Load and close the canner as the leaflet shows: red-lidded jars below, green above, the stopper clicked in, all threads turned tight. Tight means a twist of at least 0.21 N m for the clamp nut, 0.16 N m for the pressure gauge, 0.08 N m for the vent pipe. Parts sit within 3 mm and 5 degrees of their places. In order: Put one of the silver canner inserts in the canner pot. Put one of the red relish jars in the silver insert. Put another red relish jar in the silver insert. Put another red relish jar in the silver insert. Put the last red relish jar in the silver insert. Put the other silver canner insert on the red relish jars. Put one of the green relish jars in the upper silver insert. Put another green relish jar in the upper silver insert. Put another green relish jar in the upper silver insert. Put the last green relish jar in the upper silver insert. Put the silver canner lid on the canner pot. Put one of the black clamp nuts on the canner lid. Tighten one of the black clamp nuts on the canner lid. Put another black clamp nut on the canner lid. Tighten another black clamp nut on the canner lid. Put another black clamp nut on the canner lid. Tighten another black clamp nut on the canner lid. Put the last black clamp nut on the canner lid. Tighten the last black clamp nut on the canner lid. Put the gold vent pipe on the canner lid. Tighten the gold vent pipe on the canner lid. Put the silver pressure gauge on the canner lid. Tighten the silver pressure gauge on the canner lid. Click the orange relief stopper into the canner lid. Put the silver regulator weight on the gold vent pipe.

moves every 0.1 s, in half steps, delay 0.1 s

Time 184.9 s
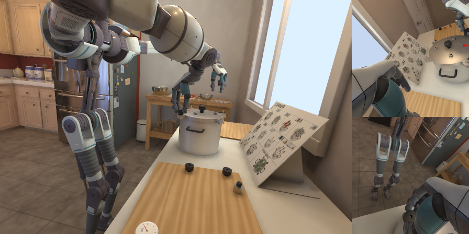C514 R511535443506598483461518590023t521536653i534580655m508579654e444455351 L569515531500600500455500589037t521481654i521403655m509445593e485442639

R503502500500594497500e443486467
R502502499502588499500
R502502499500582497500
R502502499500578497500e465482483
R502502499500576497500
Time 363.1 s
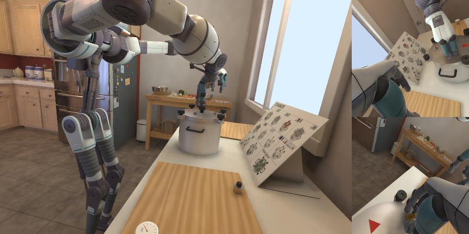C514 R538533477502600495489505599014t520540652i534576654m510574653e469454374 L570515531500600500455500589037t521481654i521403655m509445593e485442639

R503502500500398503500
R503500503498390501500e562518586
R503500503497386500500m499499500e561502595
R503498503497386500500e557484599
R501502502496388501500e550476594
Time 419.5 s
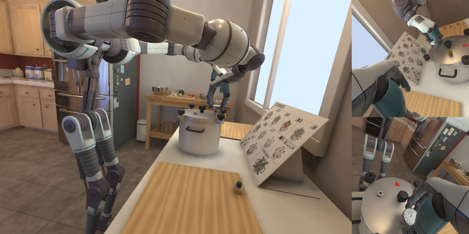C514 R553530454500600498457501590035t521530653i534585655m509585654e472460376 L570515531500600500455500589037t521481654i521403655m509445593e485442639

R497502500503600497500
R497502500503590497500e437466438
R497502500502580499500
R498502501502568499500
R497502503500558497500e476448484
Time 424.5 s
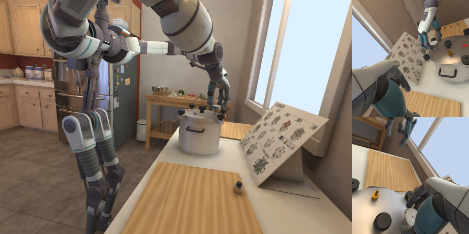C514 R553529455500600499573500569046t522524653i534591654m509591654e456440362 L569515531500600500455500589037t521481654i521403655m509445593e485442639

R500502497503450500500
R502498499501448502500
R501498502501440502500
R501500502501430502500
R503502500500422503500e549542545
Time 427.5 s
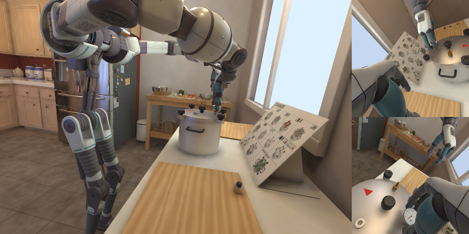C514 R553530454499600499532502595035t520530653i533586655m509585654e459453363 L569515531500600500455500589037t521481654i521403655m509445593e485442639

R497502500502560499500
R498504501502556499500e486436499
R497504503499552498500
R497504503499550498500e496450508
R497504503499548498500t504516496i499493498e497492497
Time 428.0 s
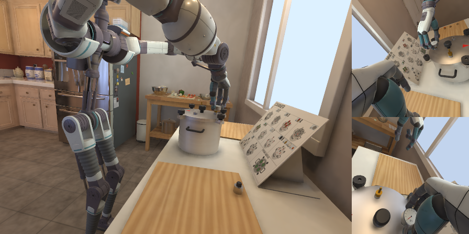C514 R553529454500600500576500565035t520529653i533585655m509585654e456437363 L569514531500600500455500589037t521481654i521403655m509445593e485442639

R497504503497550500500e498534488
R497504503497560500500e504552492
R497504503497568500500
R498504504497574500500
R498504504497582500500
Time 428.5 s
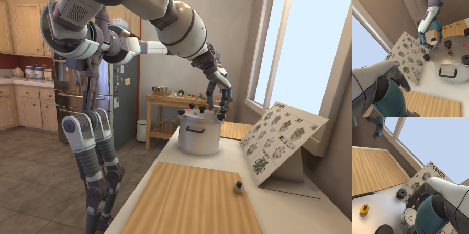C514 R553529454499600501599501516035t521530653i534586654m509585654e458445363 L569515531500600500455500589037t521481654i521403655m509445593e485442639

R498504504496590498500e554500552
R498504504494598500500
R501502504496606501500e575502586
R500502503496592501500
R500502503494566502500
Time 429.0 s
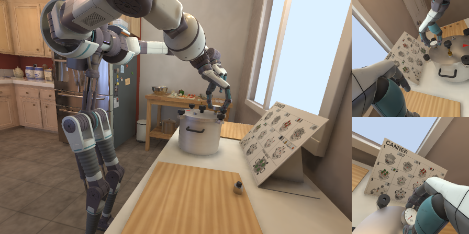C514 R553530455501600502575501433035t518530652i534585654m509587655e473447379 L569515531500600500455500589037t521481654i521403655m509445593e485442639

R498502501496538501500t510515498m499490497
R500500503497516500500
hold
hold
R500500500498502501500t507514497m500491497
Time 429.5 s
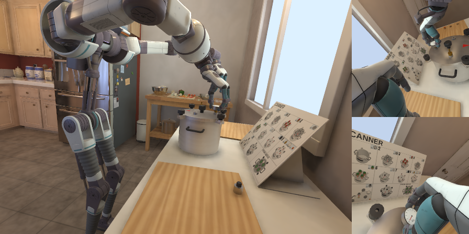C514 R553530455501600500557500418035t519530653i534586654m509586655e476448383 L570515531500600500455500589037t521481654i521403655m509445593e485442639

R500498500t503506499i499497499m500496499
Rt499500500i500501500m499500500
Rt500499500m500501500
R498496501i500501500
R498494501t501499500m500501500
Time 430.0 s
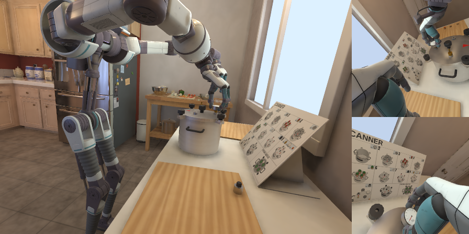C514 R553529455500600500557500418038t519529653i534587654m509588655e476448384 L570515531500600500455500589037t521481654i521403655m509445593e485442639

R500482500t500498500i500502500m500502500e500484500
R500470500t500494500i500505500m500505499e497476500
R497456505500492500500t501494500i500507500m500506499
R493448511500480500500t502495500i499504500
R487466513501466502500
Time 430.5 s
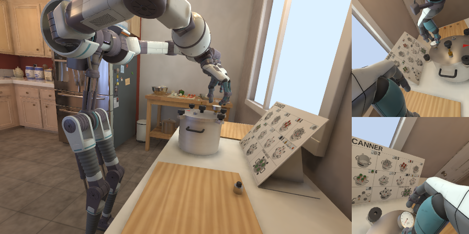C514 R552520457500600499562499422051t520523653i534594655m508594654e475442382 L570515531500600500455500589037t521481654i521403655m509445593e485442639

R486488517501454502500m501500500e476488471
R484498521501448502500e474492469
R485500523501448502500e472496466
R484502524503446500500e470502465
R482500523503446500500e470502465
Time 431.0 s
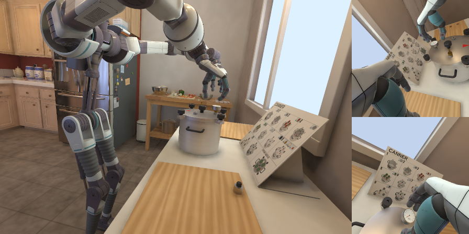C514 R548518462500600499591500459052t521522653i533594654m509594654e468440374 L570515531500600500455500589037t521481654i521403655m509445593e485442639

R482500523503448500500e472504466
R482500523503448500500e471506469
R484500521503446500500e471506469
R482500523503446500500e474506472
R482502523503448500500e478506477
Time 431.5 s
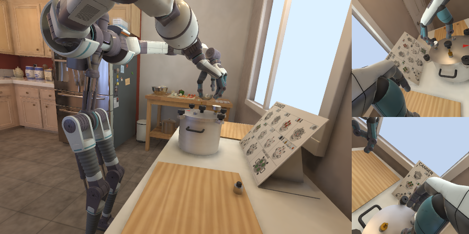C514 R543518468500600498600500508052t521522653i533594654m509594654e461441367 L569515531500600500455500589037t521481654i521403655m509445593e485442639

R485498523503448500500e480502480
R485500523504448502500e484502484
R485502523504448502500e488504489
R487500522503452500500e491502492
R489504517503460500500e496504495
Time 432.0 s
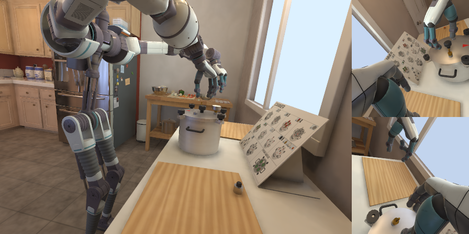C514 R539518475501600499585500553052t521522653i533594654m509594654e458440364 L570514531500600500455500589037t521481654i521403655m509445593e485442639

R490518513503470503500
R495528507501480502500
R500528503
R500524500
R498514501
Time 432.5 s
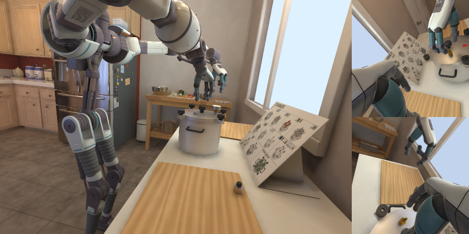C514 R538524477500600499575500566052t521522653i533594654m509594654e459444364 L570515531500600500455500589037t521481654i521403655m509445593e485442639

hold
hold
hold
Rt500502500i500499500m500499500
Rt500505500i500495500m500495500
Rt500509500i500492500m500492500
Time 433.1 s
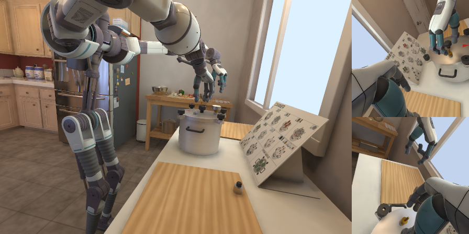C514 R538524477500600499576500566048t521523653i533592654m509593654e459445364 L570515531500600500455500589037t521481654i521403655m509445593e485442639

Rt500511500i500490500m500490500
Rt500511500i500490500m500490500
Rt500502500i500498500m500499500
Rt500498500i500499500m499500500
Rt500501500i500498500m500498500
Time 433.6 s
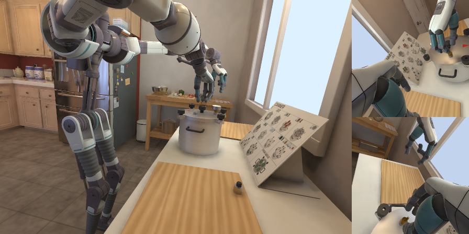C514 R538524477500600499576500566029t521533653i533583655m509584654e459445364 L569515531500600500455500589037t521481654i521403655m509445593e485442639

Rt500501500i500499500m500499500
Rt501509498i500496499m500496499
Rt500502500i500498500m500498500
Rt500503500
Rt500506499i500497499m500497499
Rt500498500i501500500m500501500
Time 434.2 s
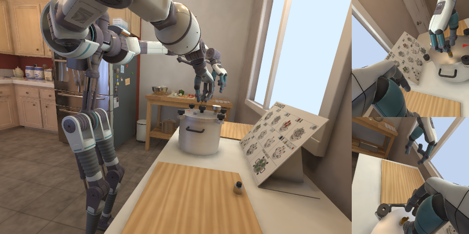C514 R538524477500600499576500566021t522538653i533579655m509580654e459445364 L569515531500600500455500589037t521481654i521403655m509445593e485442639

R500502500t500498501m500500501
R500514503i500502501m500501501
R501528504
R501534504e507514505
R500534503e505512503
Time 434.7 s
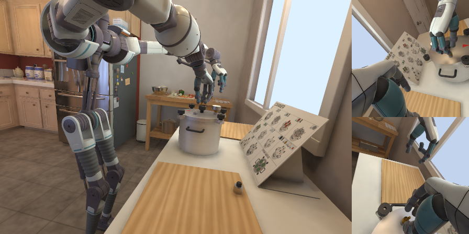C514 R538528477500600499576500566022t521537654i534579655m509579655e460447365 L569515531500600500455500589037t521481654i521403655m509445593e485442639

R500526500
R499520498
R500508500
hold
hold
